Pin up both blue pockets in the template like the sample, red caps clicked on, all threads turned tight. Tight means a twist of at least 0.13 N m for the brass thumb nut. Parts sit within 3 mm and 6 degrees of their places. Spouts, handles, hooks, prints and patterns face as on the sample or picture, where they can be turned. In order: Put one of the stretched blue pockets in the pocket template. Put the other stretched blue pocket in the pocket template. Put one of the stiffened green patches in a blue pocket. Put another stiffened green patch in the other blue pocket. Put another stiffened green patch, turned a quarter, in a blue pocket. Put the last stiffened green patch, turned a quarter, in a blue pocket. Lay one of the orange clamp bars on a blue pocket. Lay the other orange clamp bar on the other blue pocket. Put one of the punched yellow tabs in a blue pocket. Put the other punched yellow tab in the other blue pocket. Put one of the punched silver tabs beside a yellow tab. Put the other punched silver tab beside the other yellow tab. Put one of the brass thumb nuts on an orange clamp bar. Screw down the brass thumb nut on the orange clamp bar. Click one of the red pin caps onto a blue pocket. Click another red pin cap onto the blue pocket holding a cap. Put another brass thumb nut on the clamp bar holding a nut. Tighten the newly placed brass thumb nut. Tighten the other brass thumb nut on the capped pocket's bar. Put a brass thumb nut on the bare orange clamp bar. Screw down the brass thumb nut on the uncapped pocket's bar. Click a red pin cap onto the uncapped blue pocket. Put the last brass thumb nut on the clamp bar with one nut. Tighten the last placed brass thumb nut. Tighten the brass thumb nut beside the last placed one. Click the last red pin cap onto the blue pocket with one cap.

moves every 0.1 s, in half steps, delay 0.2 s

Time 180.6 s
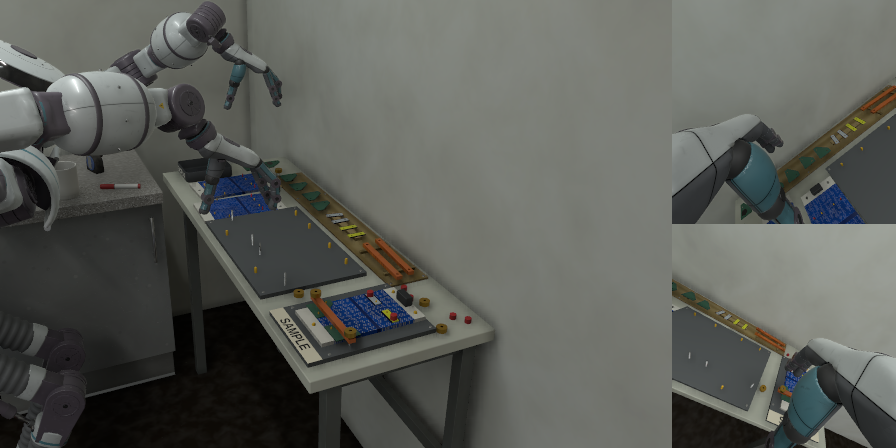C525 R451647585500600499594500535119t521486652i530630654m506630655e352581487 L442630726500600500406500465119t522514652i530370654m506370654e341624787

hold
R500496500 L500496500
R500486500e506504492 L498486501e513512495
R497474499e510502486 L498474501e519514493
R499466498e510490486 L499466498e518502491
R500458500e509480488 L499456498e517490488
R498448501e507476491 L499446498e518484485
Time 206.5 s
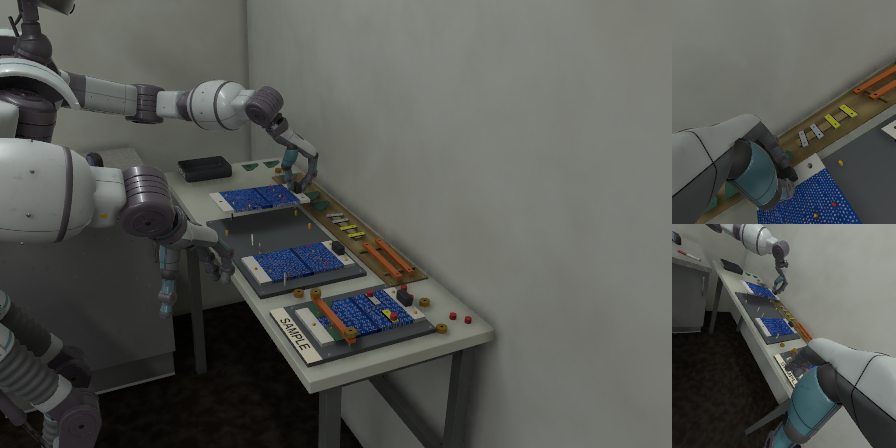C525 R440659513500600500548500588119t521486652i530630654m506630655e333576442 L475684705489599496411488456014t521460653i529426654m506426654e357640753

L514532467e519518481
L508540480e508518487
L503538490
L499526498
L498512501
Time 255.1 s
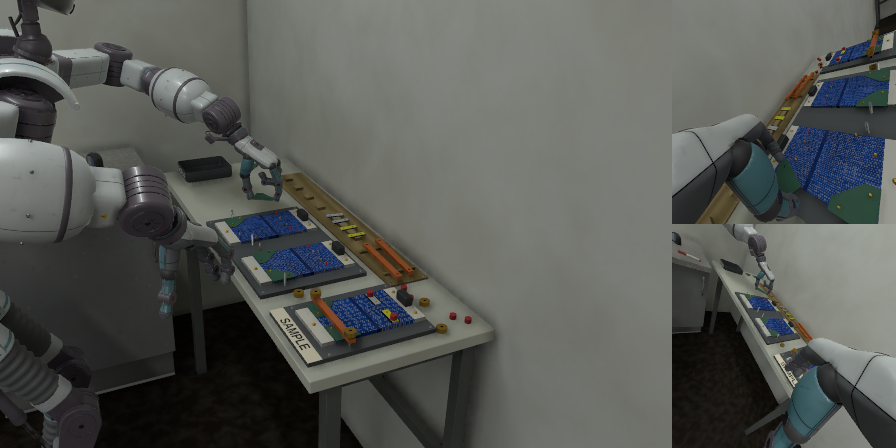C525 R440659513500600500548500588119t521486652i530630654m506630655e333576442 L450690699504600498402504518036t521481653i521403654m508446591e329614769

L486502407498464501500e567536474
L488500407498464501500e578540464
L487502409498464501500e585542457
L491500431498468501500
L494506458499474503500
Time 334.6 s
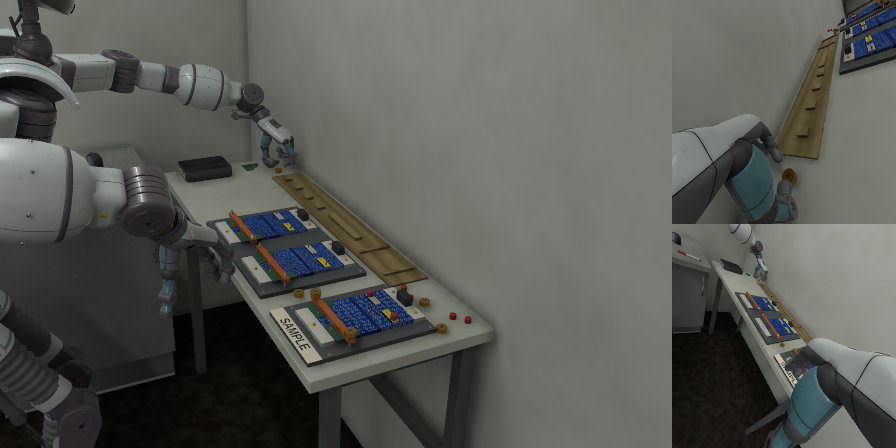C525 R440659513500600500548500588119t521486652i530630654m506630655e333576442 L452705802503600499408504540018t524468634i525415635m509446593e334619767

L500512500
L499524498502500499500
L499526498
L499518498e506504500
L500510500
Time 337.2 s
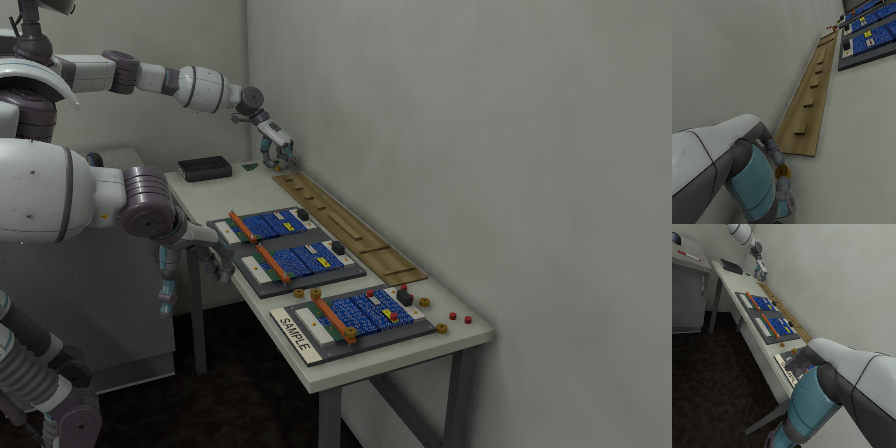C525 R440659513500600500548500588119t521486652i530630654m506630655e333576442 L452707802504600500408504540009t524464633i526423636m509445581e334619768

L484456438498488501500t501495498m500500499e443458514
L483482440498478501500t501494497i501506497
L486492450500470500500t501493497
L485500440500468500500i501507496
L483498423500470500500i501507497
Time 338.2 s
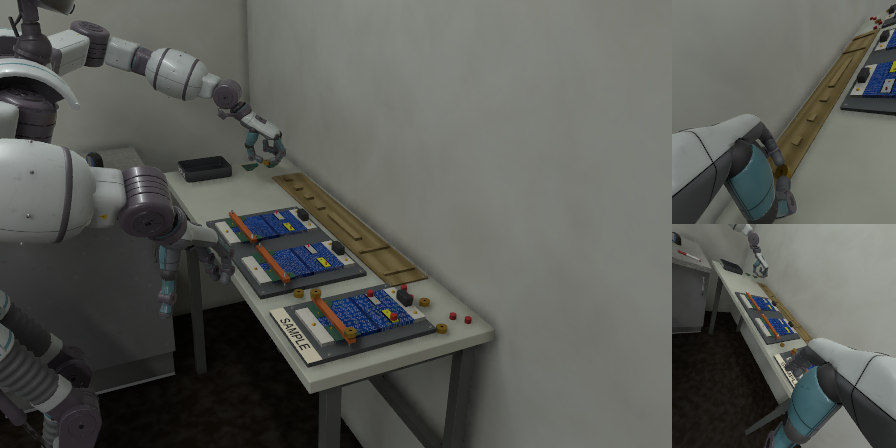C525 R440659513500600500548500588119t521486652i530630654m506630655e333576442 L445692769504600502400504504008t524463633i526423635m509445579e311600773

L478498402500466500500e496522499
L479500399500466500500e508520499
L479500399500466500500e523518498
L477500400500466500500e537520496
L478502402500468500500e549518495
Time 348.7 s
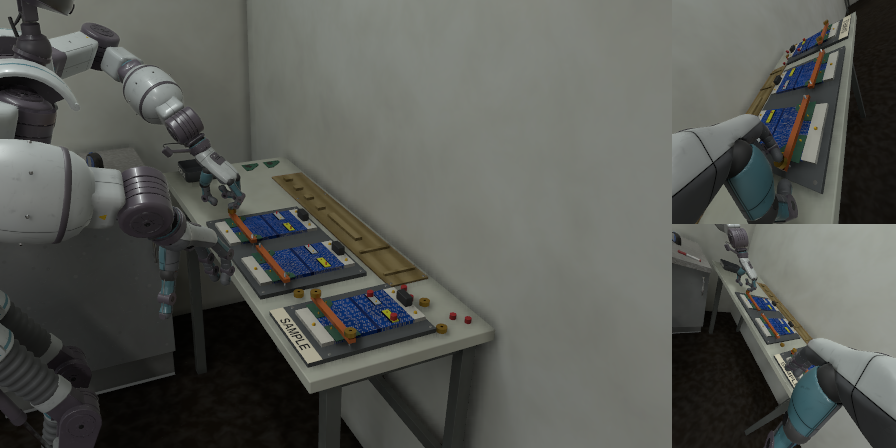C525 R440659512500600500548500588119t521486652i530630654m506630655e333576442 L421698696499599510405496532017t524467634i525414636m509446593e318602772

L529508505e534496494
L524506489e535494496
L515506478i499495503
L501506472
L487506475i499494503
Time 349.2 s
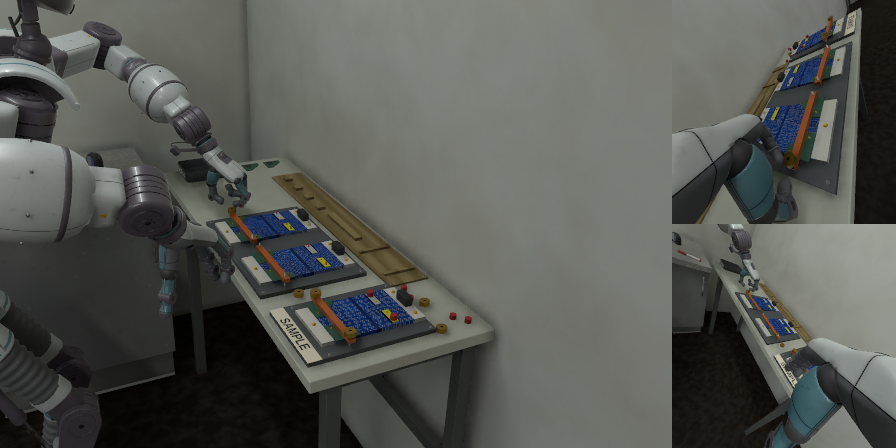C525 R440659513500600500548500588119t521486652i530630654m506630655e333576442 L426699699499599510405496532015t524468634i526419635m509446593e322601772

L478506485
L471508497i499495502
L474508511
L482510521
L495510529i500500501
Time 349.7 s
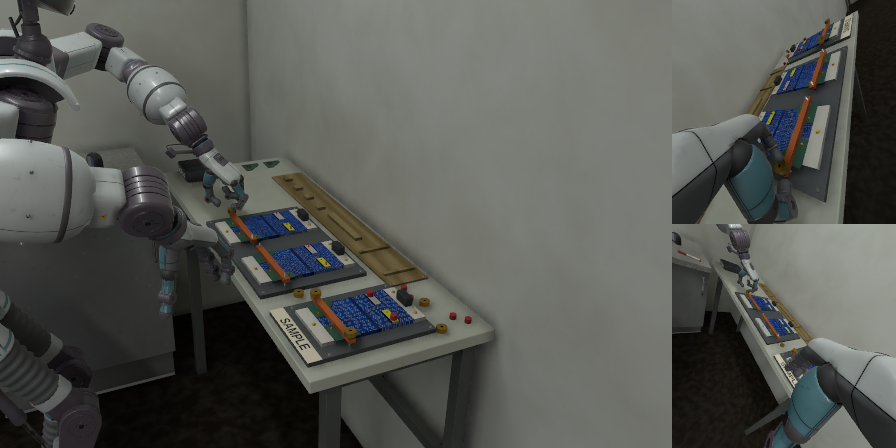C525 R440659513500600500548500588119t521486652i530630654m506630655e333576442 L423698695499599511405496532017t524467634i525414636m509446593e321602772

L511508530i500500502
L522508520i499500502e515490499
L527508505
L525508491i499498502
L518506479
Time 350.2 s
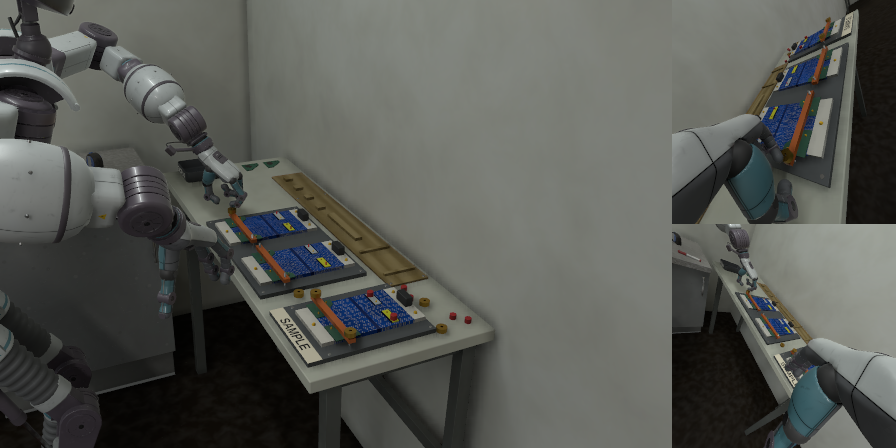C525 R440659513500600500548500588119t521486652i530630654m506630655e333576442 L423699700499599510405496532016t524468634i526416635m509446593e318601772

L505506473
L491506474i499495502
L479506482
L472508493
L473508507i499497502
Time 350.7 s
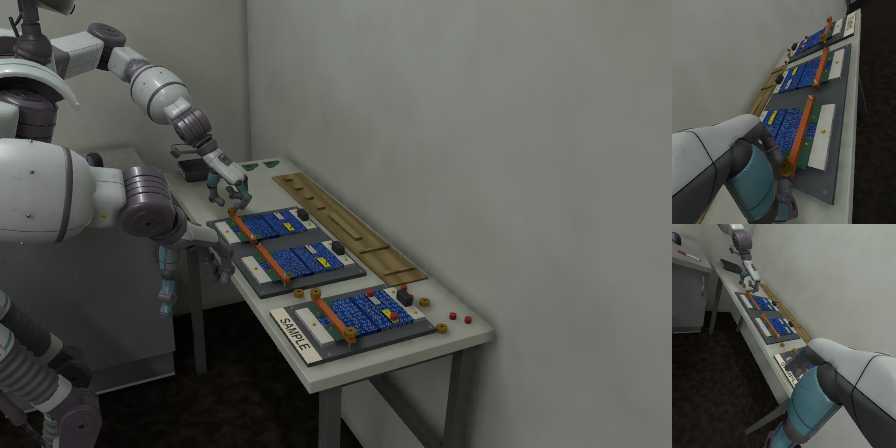C525 R440659513500600500548500588119t521486652i530630654m506630655e333576442 L426699696499599511405495532015t524467634i526417635m509446593e324602771

L479508520
L494508525i499499502e484490503
L507508525i499500502
L510506516
L509502507
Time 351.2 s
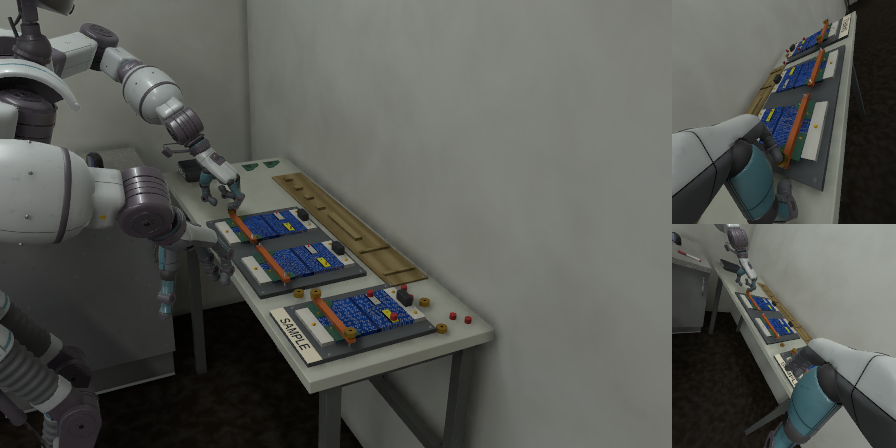C525 R440659512500600500548500588119t521486652i530630654m506630655e333576442 L421699697499599510405496532017t524468634i525415635m509446593e318602772

L513498500
L518494496
L517496488i499498500
L513498483i500501499
L508500487i501502498
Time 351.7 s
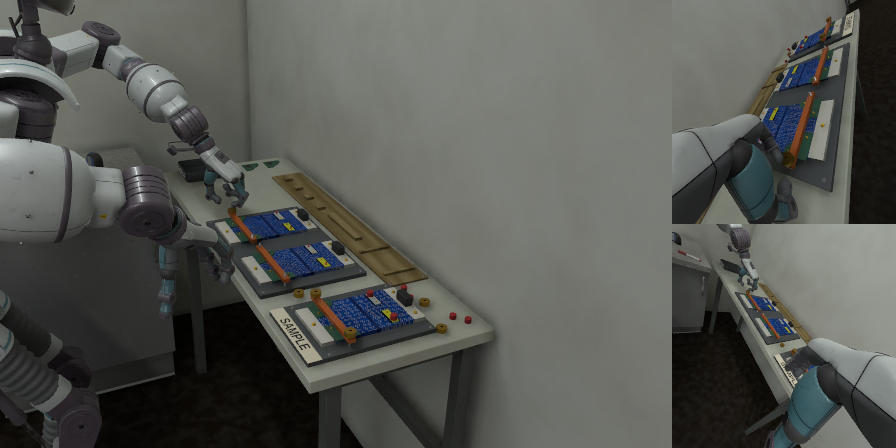C525 R440659513500600500548500588119t521486652i530630654m506630655e333576442 L424698699499599511405495532017t524468634i525415637m509446593e320601772

hold
Li500501499
hold
L500498500
L500488500
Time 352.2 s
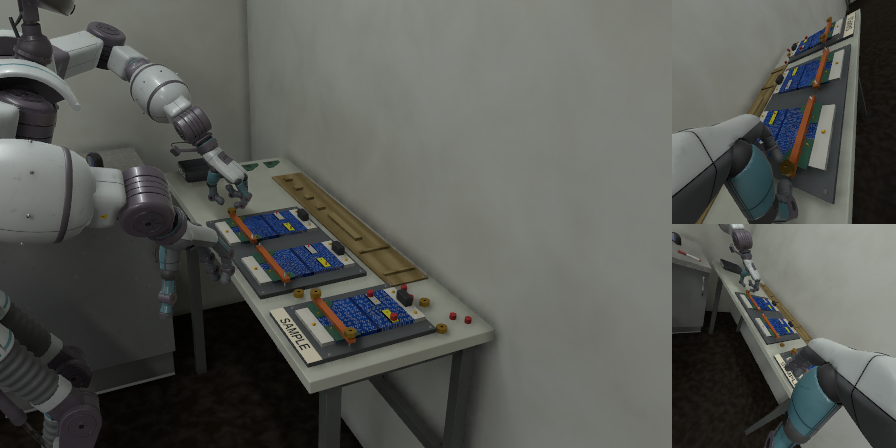C525 R440659513500600500548500588119t521486652i530630654m506630655e333576442 L426698696498599511405495532016t524468634i526416635m509446593e324601771

L500474500
L500462500
L498456501e492472501
L500460500
L500472500
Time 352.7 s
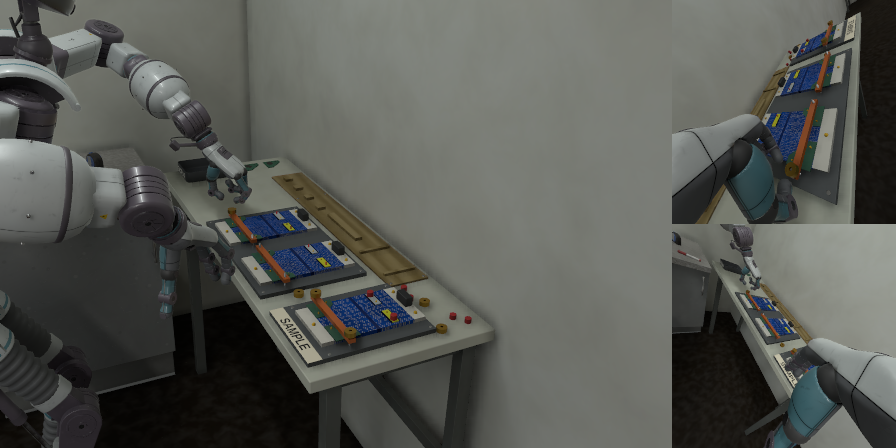C525 R440659513500600500548500588119t521486652i530630654m506630655e333576442 L426693696498599511405495532016t524467634i525416635m509446593e322599771

L500488500
hold
L500500500
hold
hold
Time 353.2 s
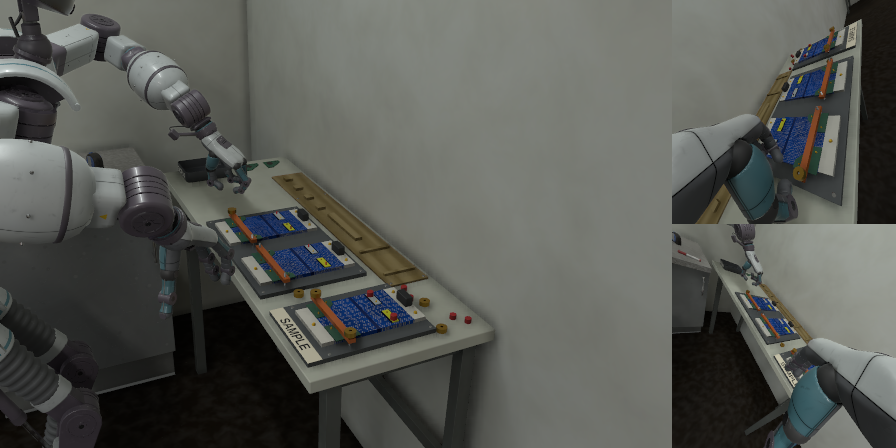C525 R440659513500600500548500588119t521486652i530630654m506630655e333576442 L426687697498599511405495532016t524467634i525416635m509446593e321595772

B500498500
B500495500
B501490500
B502486499
B502481499
B503478499
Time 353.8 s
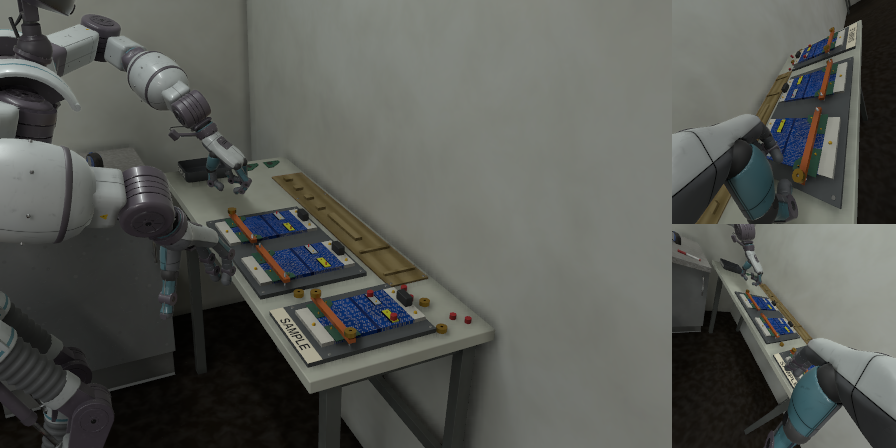C525 R441659511500600500548500588119t521486652i530630654m506630655e334576441 L427687695499599511405495532016t524467634i525416635m509446593e322595770

B503475499
B503472499
B504469499
B504466499
B504464499
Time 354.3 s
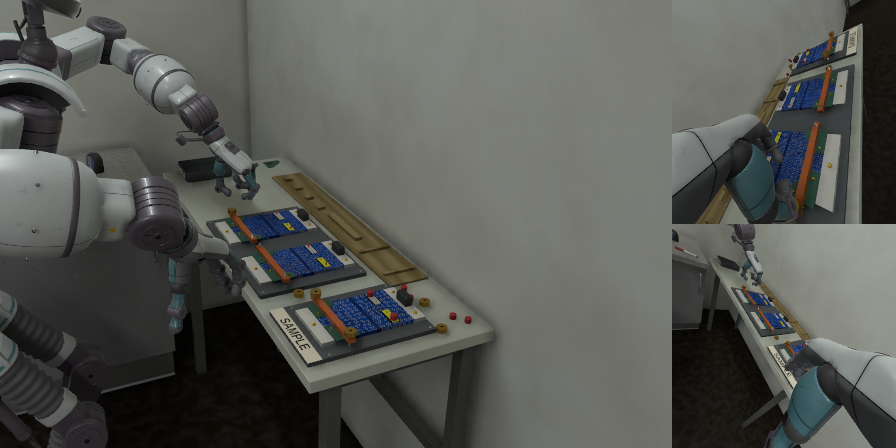C525 R448659500500600500549500587119t521486652i530630654m506630655e340576430 L434687684498599511405495532016t524467634i525416635m509446593e330595759

B504463499
B505463498
B505462498
B505462499
B504462499
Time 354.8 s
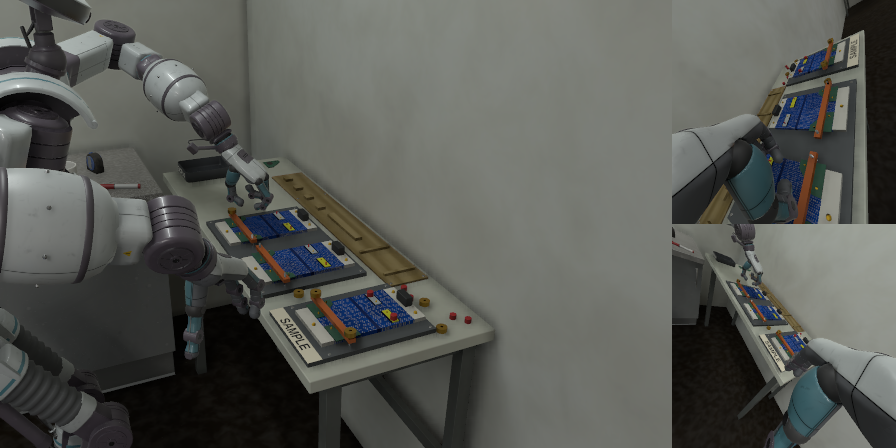C525 R458659483500600500549500587119t521486652i530630654m506630655e350576414 L445687667498599511406495533016t524467634i525416635m509446593e341595743

B504463499
B504464498
B504466499
B504468499
B504471499
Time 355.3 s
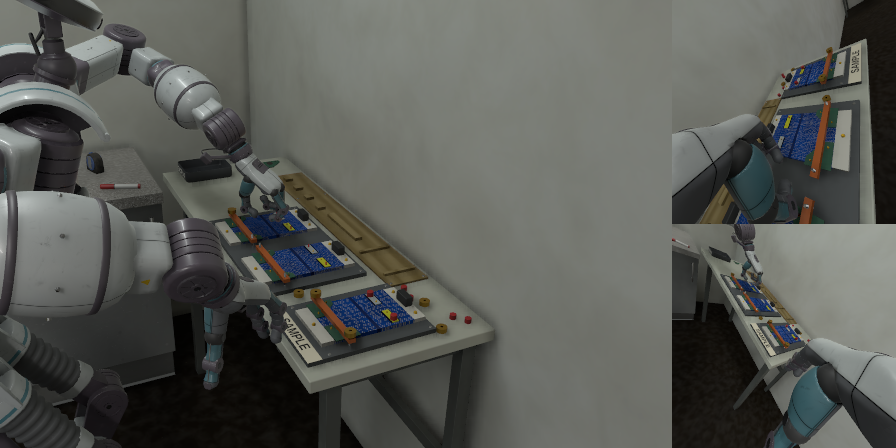C525 R469659465500600500549500587119t521486652i530630654m506630655e360576397 L457687649498599511406495533016t524467634i525416635m509446593e353595726

B503474499
B502477499
B502481499
B502485499
B502488500
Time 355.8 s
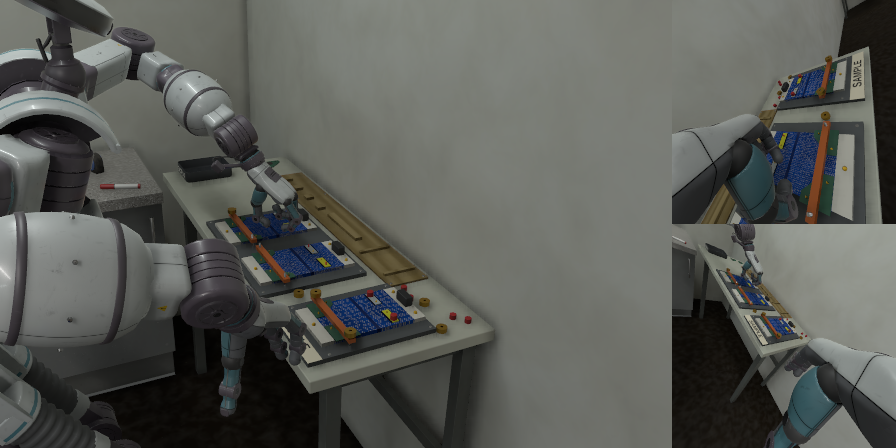C525 R477659452500600500550500587119t521486652i530630654m506630655e368576384 L466687636498599511406495534016t524467634i525416635m509446593e362595713

B501492500
hold
hold
hold
hold
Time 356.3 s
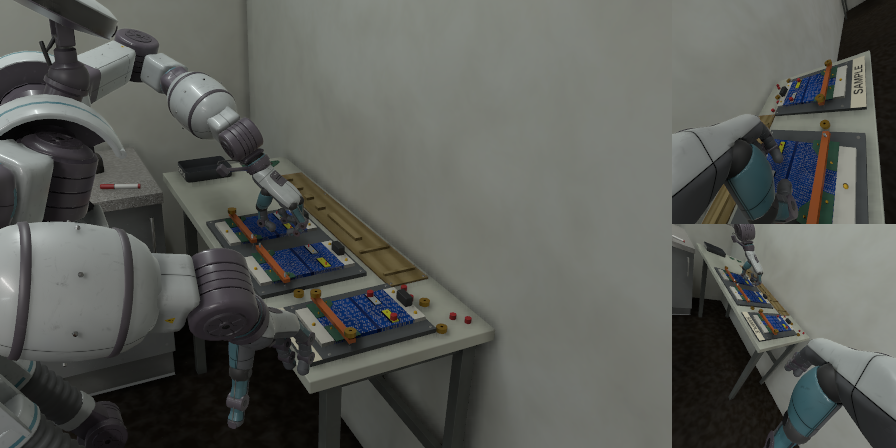C525 R480660447500600500550500587119t521486652i530630654m506630655e371576379 L469687631498599511406495534016t524467634i525416635m509446593e365595708

hold
hold
L518502490500504500500t500497499i501503500
L538502480500506500500t500499499i500501499m500500499
L559506469498510501500t500497499i500503499m500500498
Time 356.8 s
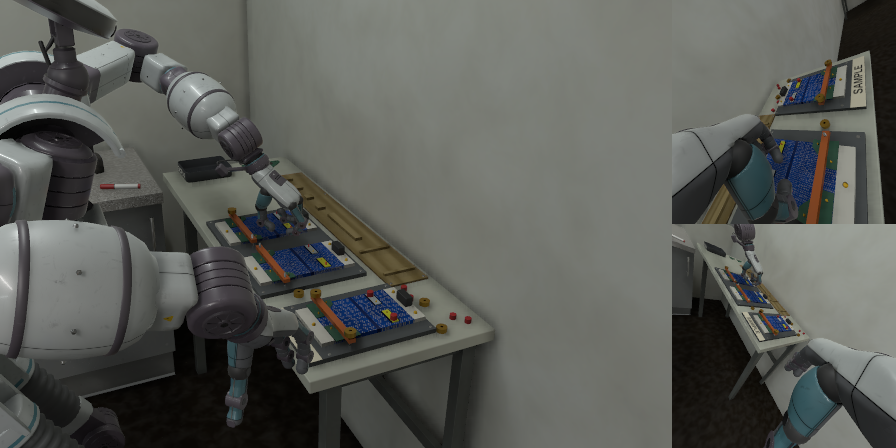C525 R479659447500600500550500587119t521486652i530630654m506630655e371576379 L469687631499599511406495534016t524467634i525416635m509446593e365595708

L576508458497514499500t500499500i500502500m499500500e586494478
L585508453497516499500i500501500e598492470
L587506452499516498500t500496499i501504499m500500498e596496466
L585508453499514496500t500499500i500500501m500499500e589502464
L587506452497514497500t500499500i500502500m500499500e586498461
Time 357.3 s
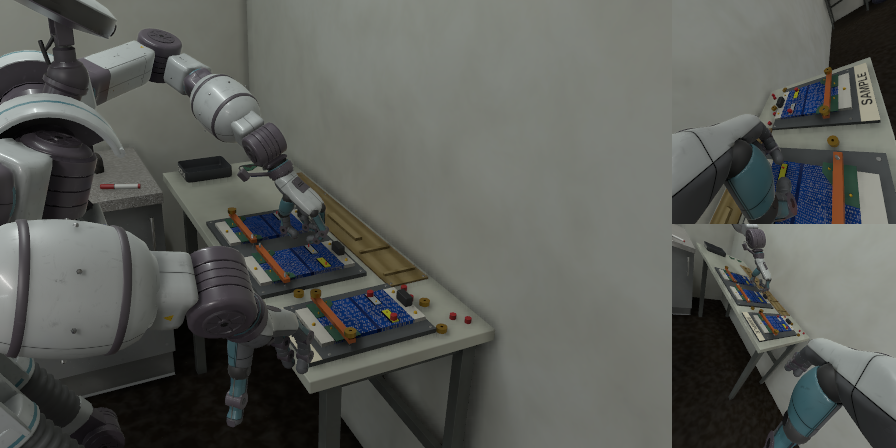C525 R479659447500600500550500587119t521486652i530630654m506630655e371576379 L485688623500600510410495543011t525465633i526420635m508446593e385594704

L587506452497516497500t500501501i500499501m500500502e585498457
L587506452497516497500i500499500
L587506452497516499500
L587506452499516498500
L585506453499516496500e571510448
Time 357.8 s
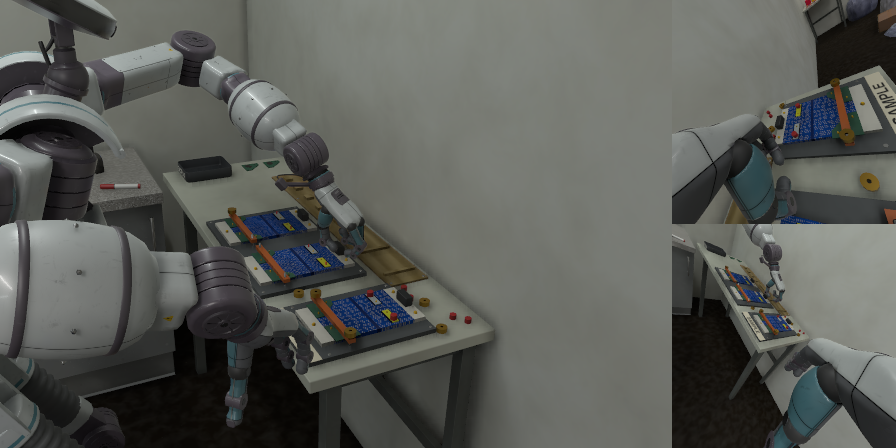C525 R479659447500600500550500587119t521486652i530630654m506630655e371576379 L509690610502600508417497556010t524463633i526420635m508446593e409593692

L585508453497514497500e569516444
L586508455497514497500e565528443
L585508453497516497500e560538443
L587508452499516496500
L587508452499516498500
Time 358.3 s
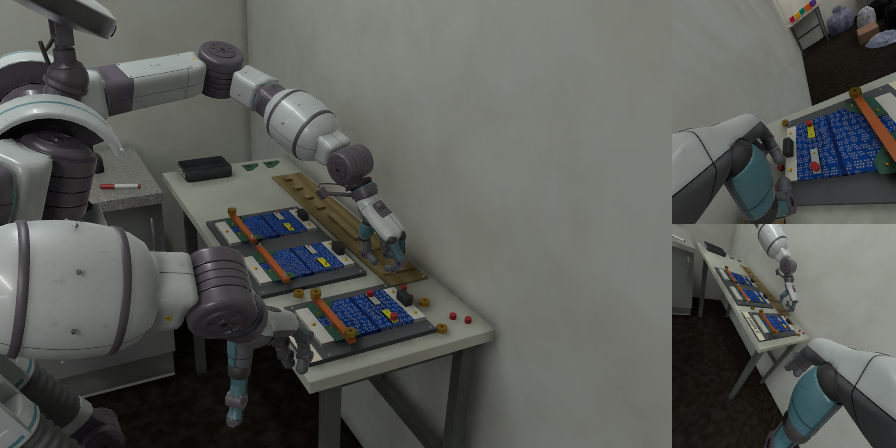C525 R479659447500600500550500587119t521486652i530630654m506630655e371576379 L533692598504600505426499567010t524463633i526420635m508446593e429598677

L585508453499514498500
L584506456497514497500e553548422
L575506459497516497500e547544424
L565508467499518496500e540540427
L549516472499512498500
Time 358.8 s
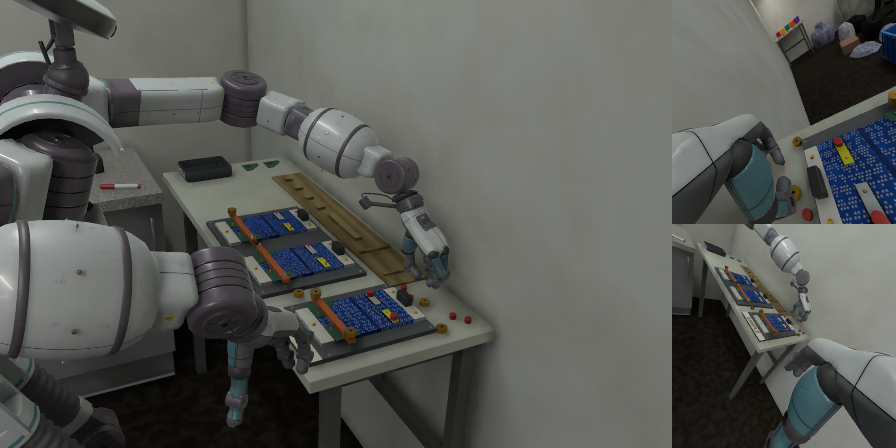C525 R479659447500600500550500587119t521486652i530630654m506630655e371576379 L556694585505600503437501578010t524463633i526420635m508446593e445611658

L543518476499504498500
L530534483501502497500
L521544488501500497500
L513544495
L506536498
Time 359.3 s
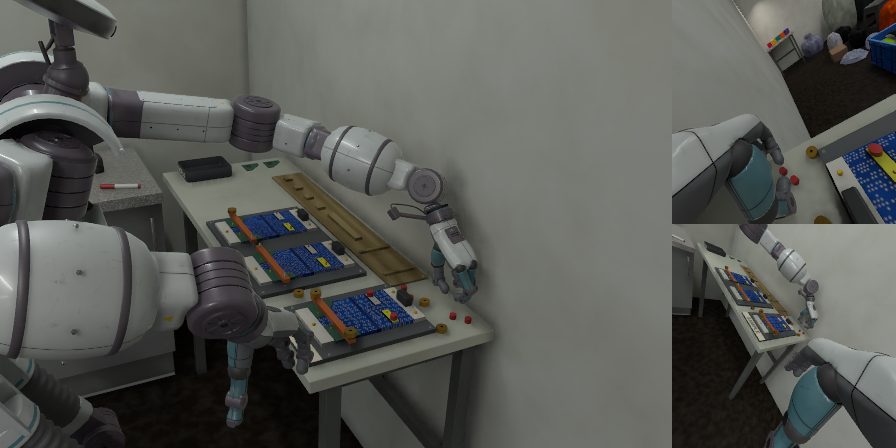C525 R479659447500600500550500587119t521486652i530630654m506630655e371576379 L570699578506600501445502583010t524463633i526420635m508446593e454621641

L501520502
L498508501
hold
hold
L500512500
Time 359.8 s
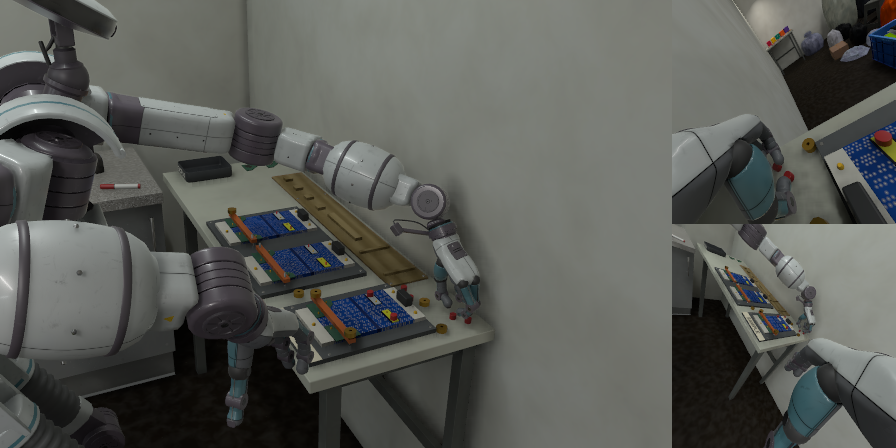C525 R479659447500600500550500587119t521486652i530630654m506630655e371576379 L572707577507600501444503583010t524463633i526420635m508446593e454626637

L500522500
L500524500e500508494
L500516500
L499508498
hold
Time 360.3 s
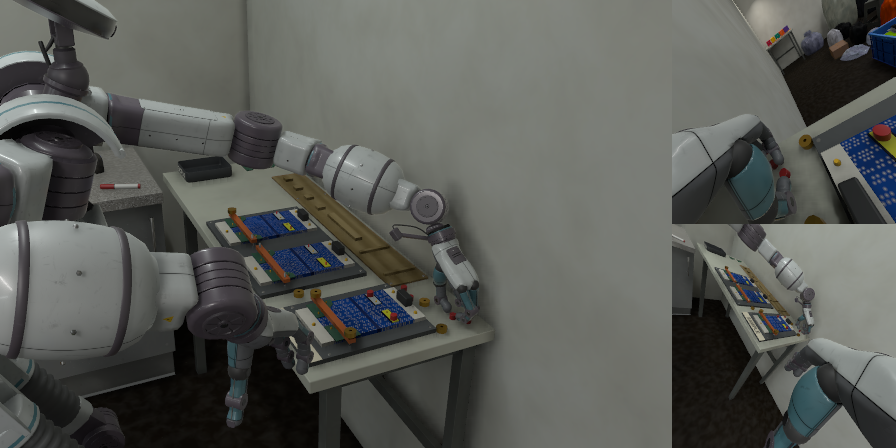C525 R479659447500600500550500587119t521486652i530630654m506630655e371576379 L572710578507600501444503583010t524463633i526420635m508446593e454628636

hold
Lt500497500i500503500
Lt499495500i500505500
hold
Lt500497500i501505500
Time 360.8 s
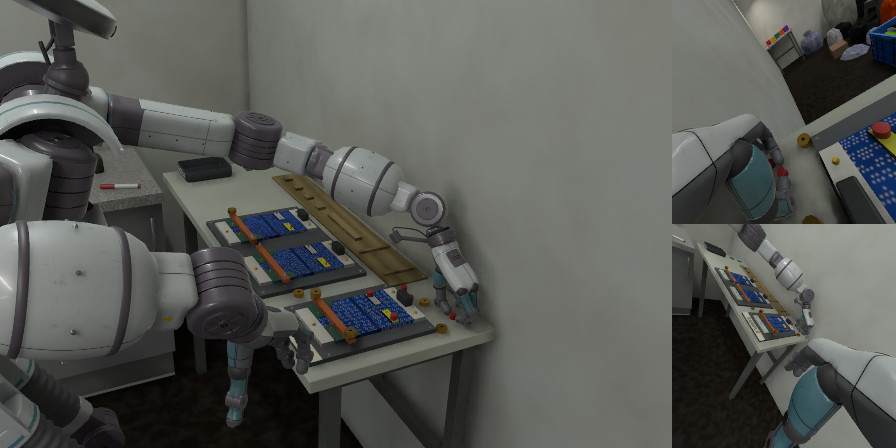C525 R479659447500600500550500587119t521486652i530630654m506630655e371576379 L571711577507600501444503583008t524462633i526421635m508446593e454628635

Lt500498500i500505500
Lt500502500i499500500
Lt500500499i500501499m500500499
Lt501499498m500501496
Lt501497499i501504499
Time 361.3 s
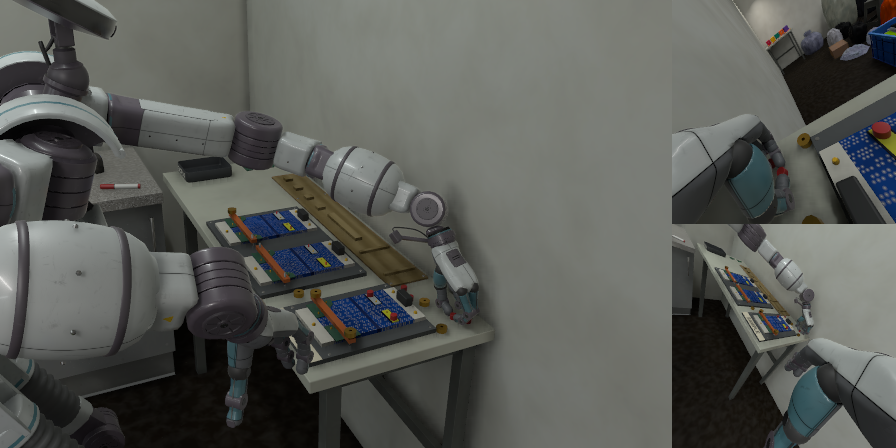C525 R479659447500600500550500587119t521486652i530630654m506630655e371576379 L571711577507600501444503583004t524460634i527426636m508446593e454628635

Lm500500496
Lm500500496
Lt500497499m500500496
Lm500500496
Lm500500497
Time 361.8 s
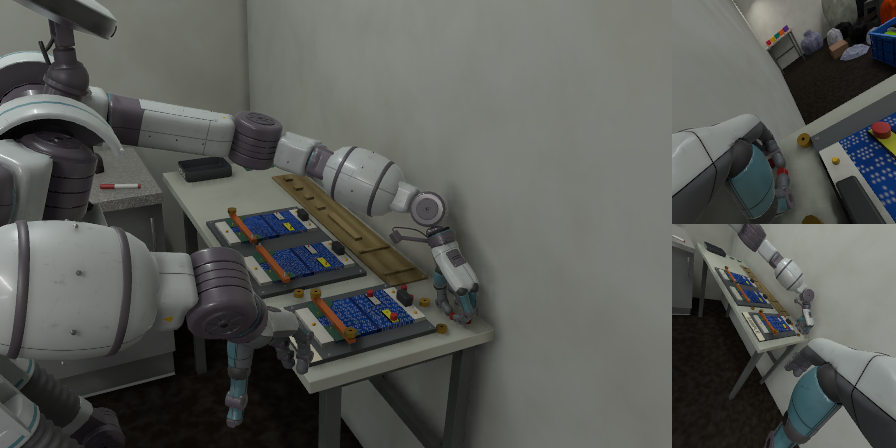C525 R479659447500600500550500587119t521486652i530630654m506630655e371576379 L571711577507600501444503583002t524459633i527427635m508446587e454628635

hold
L500490500t500497499i500503499m500499498
L500470500
L493446509
L480428522e487450553
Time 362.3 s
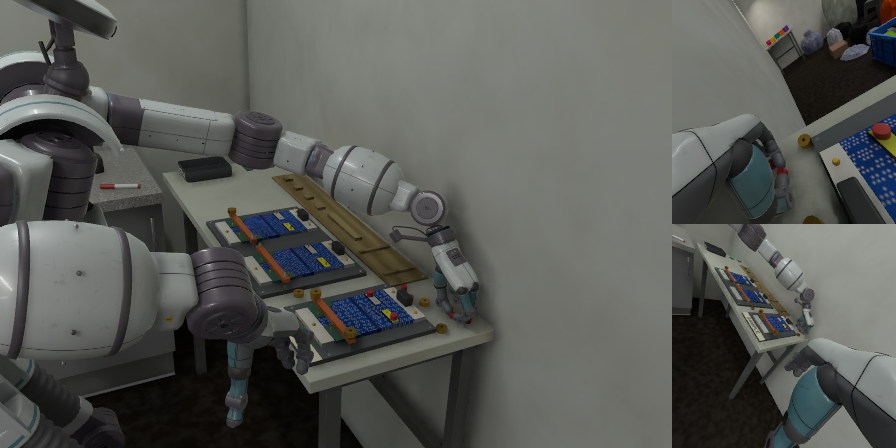C525 R479659447500600500550500587119t521486652i530630654m506630655e371576379 L571710577507600502444503583002t524459633i527428635m508446583e454628635

L465432544e473450575
L448456563e457466589
L436484576e446482593
L432496579e441488591
L432500579e437492586
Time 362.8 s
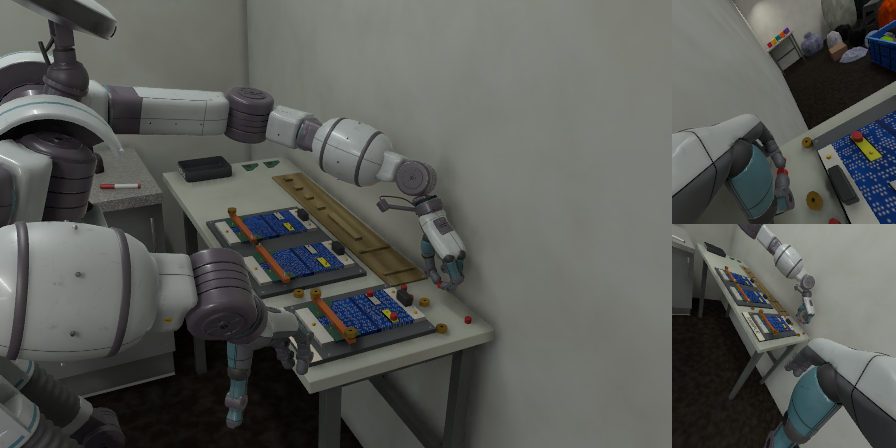C525 R479659447500600500550500587119t521486652i530630654m506630655e370576379 L562695587508600502444503583002t524459633i527428635m508445582e449618651

L431502580e435494580
L432500579499498503500e433492575
L431502580e433494568
L431504580e430498565
L433500581e428498561
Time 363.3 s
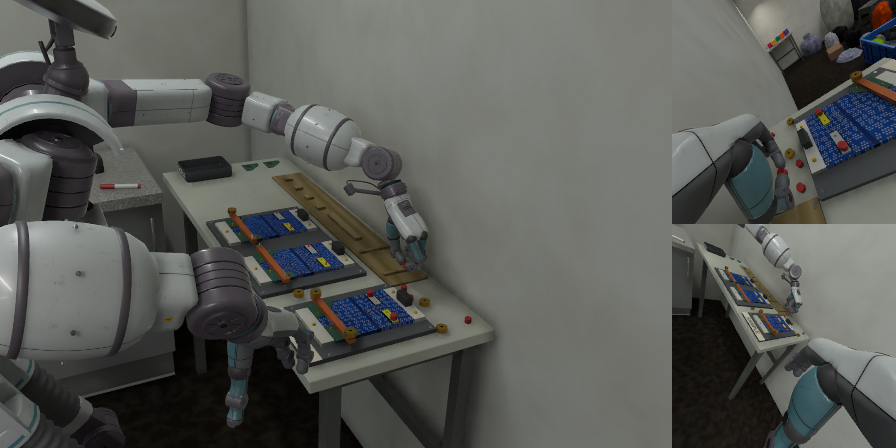C525 R479659447500600500550500587119t521486652i530630654m506630655e370576379 L544695608507600501443503582002t524459633i527428635m508445582e431614674

L432502579e427498558
L432500579e426496554
L432500579499498503500e424498550
L432500579e422500544
L432502577e423498540
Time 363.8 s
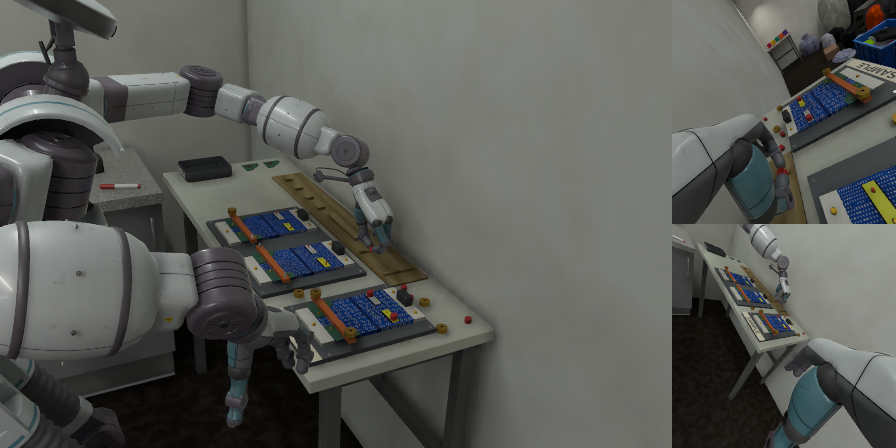C525 R479659447500600500550500587119t521486652i530630654m506630655e370576379 L525695629507600501443503582002t524459633i527428635m508445582e411613690

L432500577e422498538
L432504577e423500534
L432500579e421500530
L434498578e423496527
L432504577499498503500e426498524
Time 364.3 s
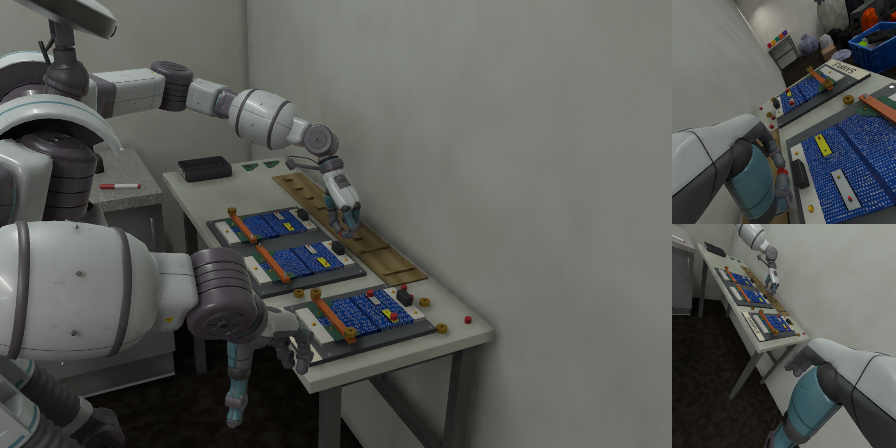C525 R479659447500600500550500587119t521486652i530630654m506630655e371576379 L506695650507600501442503582002t524459633i527428635m508445582e389613701

L432500579e424496520
L432498579e425496516
L432500577e426498513
L434502576e432496511
L434502576e433494509
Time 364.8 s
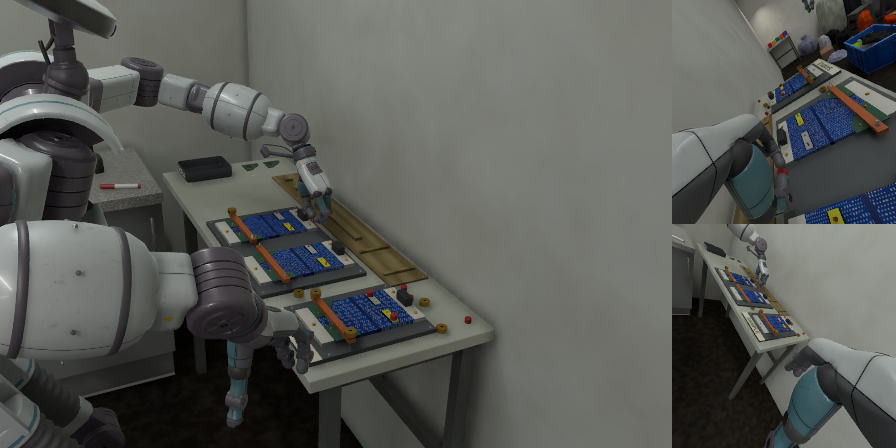C525 R479659447500600500550500587119t521486652i530630654m506630655e370576379 L487695670507600501442503581002t524459633i527428635m508445582e368612707

L434498576499498503500e436494506
L434500576e436492504
L434502576e441494502
L441506567e451496500
L455512554
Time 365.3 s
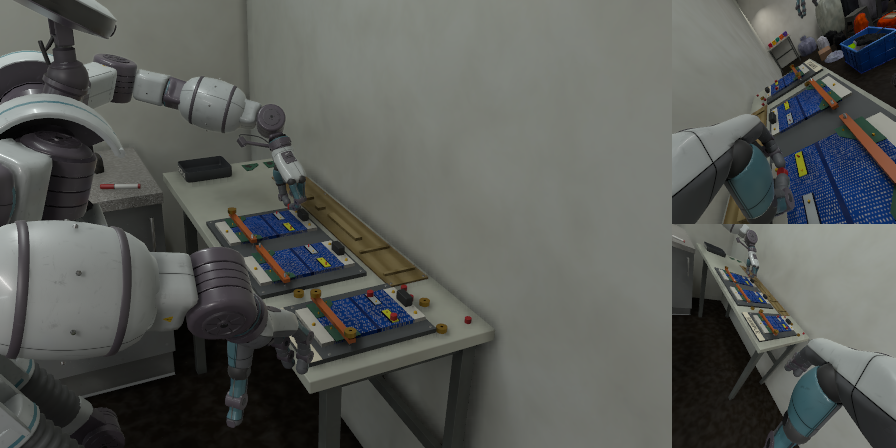C525 R479659447500600500550500587119t521486652i530630654m506630655e371576379 L469695691506600500441504581002t524459633i527428635m508445582e349611709

L471524532
L488532515
L497530503
L502516499
hold
